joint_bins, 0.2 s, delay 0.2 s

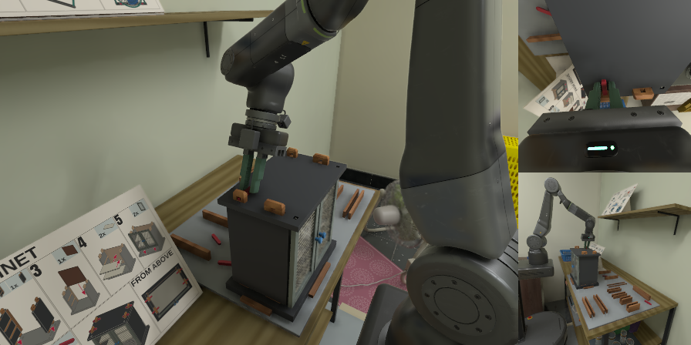R joints 16 25 93 23 71 -116, 446 -90 287, 0 39 -92, -100 -1 0, 14. Torso joints 539. Base. Camera 139 363 614, 47 -75 -48, -85 -52 -2

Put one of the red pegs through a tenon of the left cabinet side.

128 128 128 128 128 128 1 128 128 128 128
